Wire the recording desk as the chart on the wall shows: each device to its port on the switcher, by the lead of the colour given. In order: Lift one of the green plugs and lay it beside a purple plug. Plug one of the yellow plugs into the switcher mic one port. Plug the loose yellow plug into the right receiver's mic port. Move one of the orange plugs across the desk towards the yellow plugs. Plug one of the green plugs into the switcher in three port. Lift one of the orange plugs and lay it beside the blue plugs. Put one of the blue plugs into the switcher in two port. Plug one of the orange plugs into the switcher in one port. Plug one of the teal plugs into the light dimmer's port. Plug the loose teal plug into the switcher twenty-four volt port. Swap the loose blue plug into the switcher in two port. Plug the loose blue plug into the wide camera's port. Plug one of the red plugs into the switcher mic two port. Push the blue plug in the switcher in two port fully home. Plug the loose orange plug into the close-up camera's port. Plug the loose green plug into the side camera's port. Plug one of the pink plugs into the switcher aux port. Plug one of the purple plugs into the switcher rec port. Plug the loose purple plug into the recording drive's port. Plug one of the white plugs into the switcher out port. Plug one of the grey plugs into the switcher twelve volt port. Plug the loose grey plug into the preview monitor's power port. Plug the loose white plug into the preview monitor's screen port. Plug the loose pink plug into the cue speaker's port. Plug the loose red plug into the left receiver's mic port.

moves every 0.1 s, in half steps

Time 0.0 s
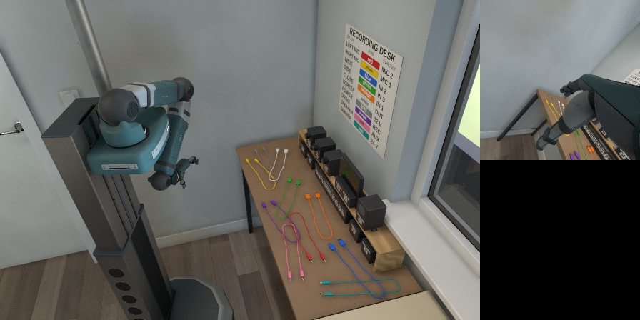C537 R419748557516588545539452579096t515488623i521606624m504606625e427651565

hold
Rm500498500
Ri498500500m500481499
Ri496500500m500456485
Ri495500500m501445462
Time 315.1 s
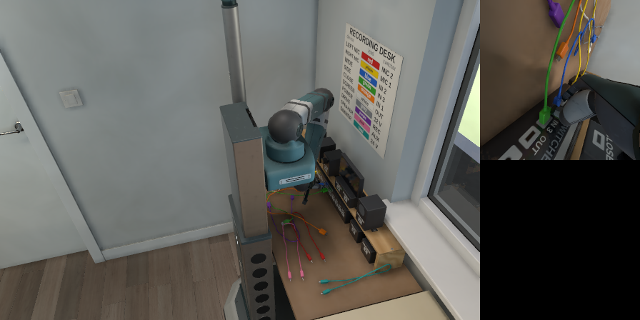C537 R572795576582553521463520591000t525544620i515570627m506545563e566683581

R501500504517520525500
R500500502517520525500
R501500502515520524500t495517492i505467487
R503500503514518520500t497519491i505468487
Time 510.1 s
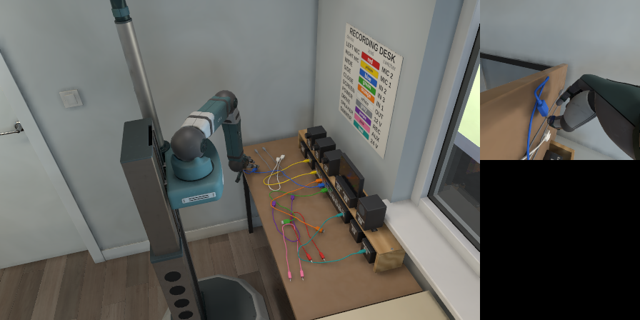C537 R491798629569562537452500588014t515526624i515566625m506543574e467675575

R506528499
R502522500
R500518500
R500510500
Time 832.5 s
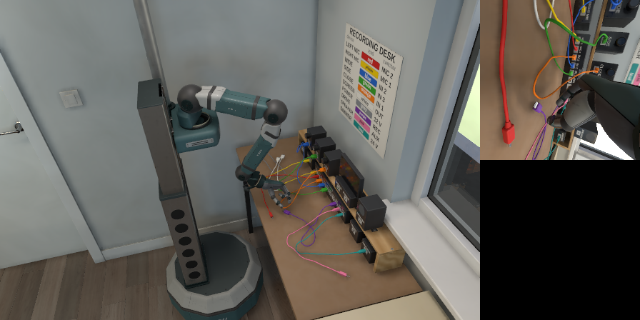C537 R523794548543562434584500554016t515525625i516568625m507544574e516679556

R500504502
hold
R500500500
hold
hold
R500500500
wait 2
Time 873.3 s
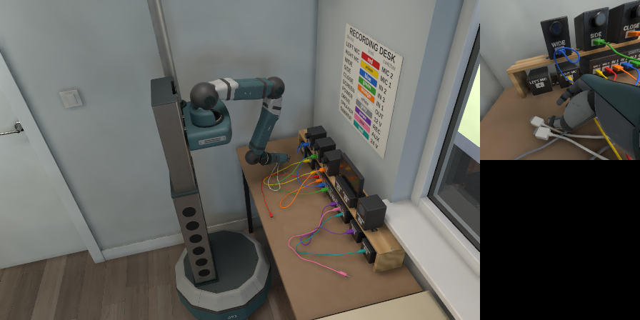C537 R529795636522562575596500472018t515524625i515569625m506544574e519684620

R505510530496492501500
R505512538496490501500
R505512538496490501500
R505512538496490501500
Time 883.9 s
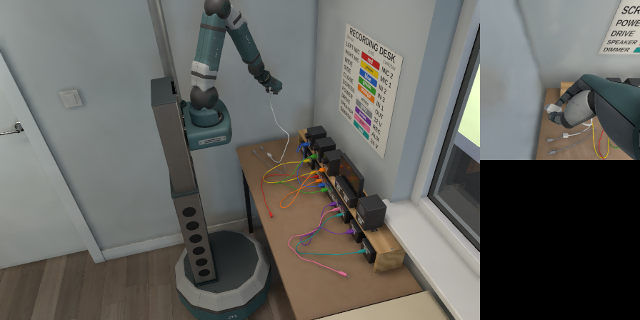C537 R518711665479578559594532491007t516533624i515563626m507545563e469588601

hold
hold
hold
hold
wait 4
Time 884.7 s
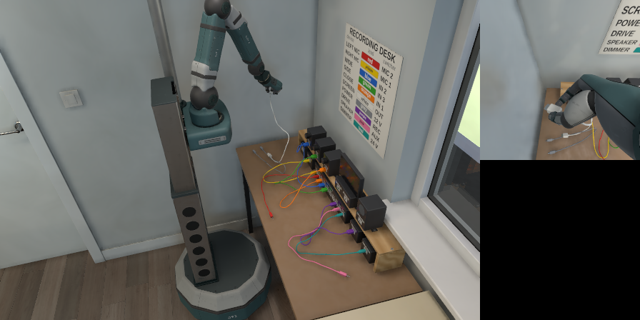C537 R518711665479578559594532491007t516533624i515563626m507545563e469588601

hold
hold
hold
hold
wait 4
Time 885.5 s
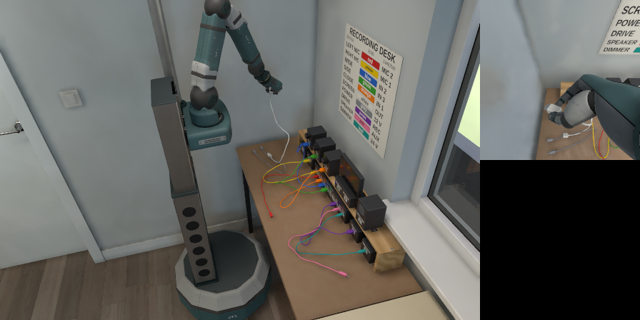C537 R518711665479578559594532491007t516533624i515563626m507545563e469588601

hold
hold
hold
hold
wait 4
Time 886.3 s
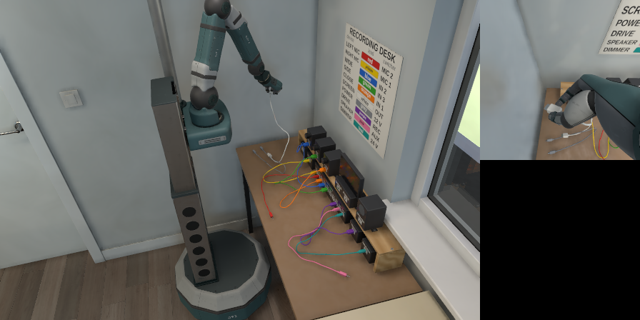C537 R518711665479578559594532491007t516533624i515563626m507545563e469588601

hold
hold
Rt500508498
hold
hold
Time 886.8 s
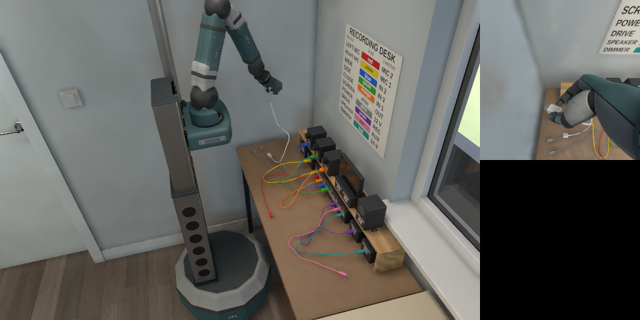C537 R518711665479578559594532491007t516533624i515563626m507545563e469588601

hold
hold
hold
hold
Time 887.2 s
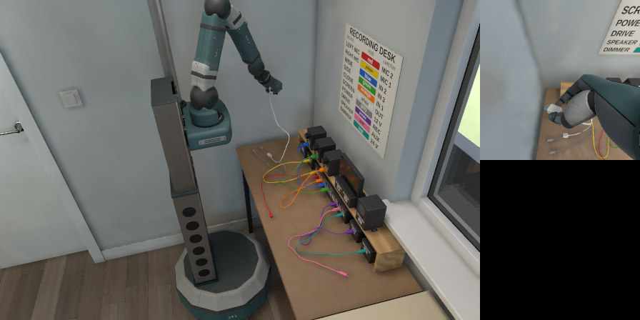C537 R518711665479578559594532491007t516533624i515563626m507545563e469588601

hold
hold
hold
hold
R510484500498502501500
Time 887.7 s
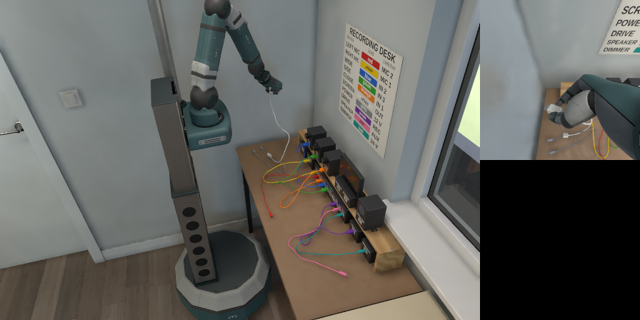C537 R518711665479578559594532491007t516533624i515563626m507545563e469588601

R522468501495502503500
R529460501495502503500
R529458501496502501500
R529460501496502501500
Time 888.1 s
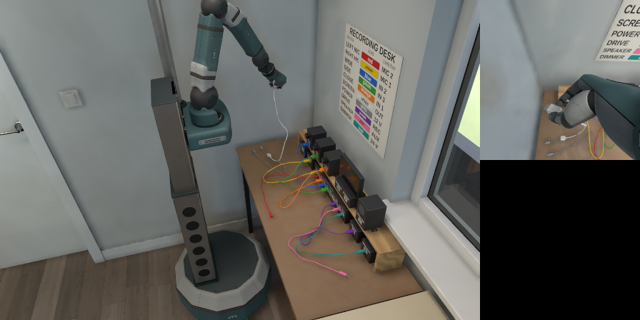C537 R524703665479580557594533488007t516533624i515563626m507545563e466586597

R529460501495502503500
R529460501495504503500
R529458501
R524460502498502501500
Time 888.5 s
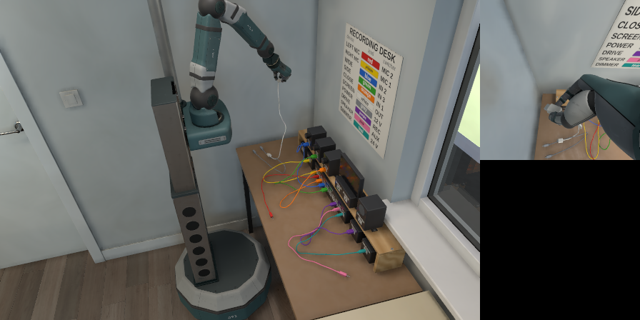C537 R530694666479581555593534485007t515533624i515563626m507545563e464585594

R522460501495502503500
R521460499
R519458498498500501500
R516458500498500501500
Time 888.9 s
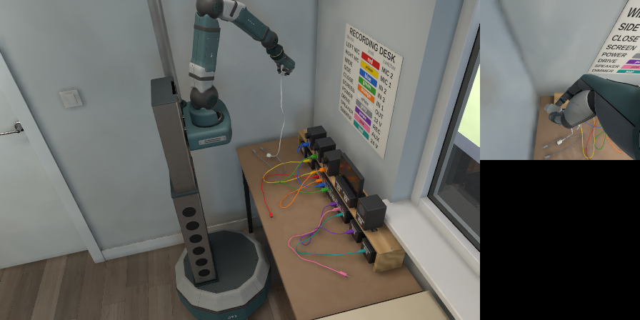C537 R534686666478582553592535484007t515533624i515563626m507545563e463584592

R515460499495500503500
R513460499
R512460501498500501500
R508458500498500501500
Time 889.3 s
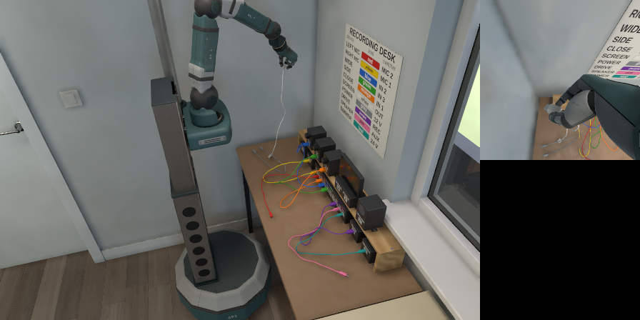C537 R536677666477583551592536483007t515533624i515563626m507545563e461584590

R506460499498500501500
R506460499498500501500
R506460499498500501500
R504460499497500503500
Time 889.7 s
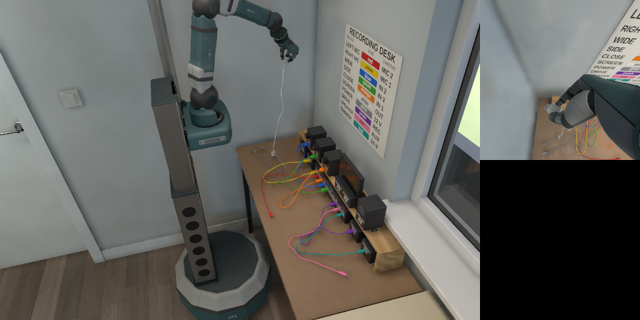C537 R538669665476583550591537482007t515533624i515563626m507545563e460583589

R504460499
R504460499498498501500
R504462499498498501500
R504460499498498501500
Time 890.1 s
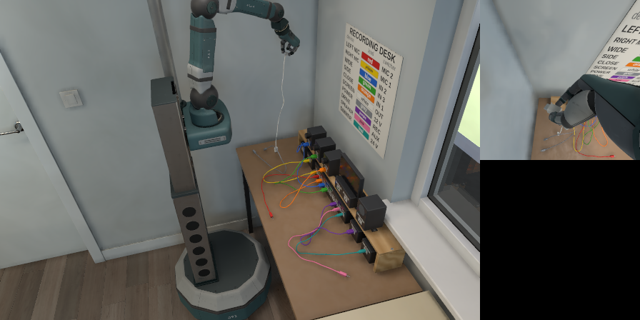C537 R538660665474584548591538482007t515533624i515563626m507545563e459583588

R504460499498498501500
R504460499497500503500
R502460499497500503500t502507498i501491497
R502464499
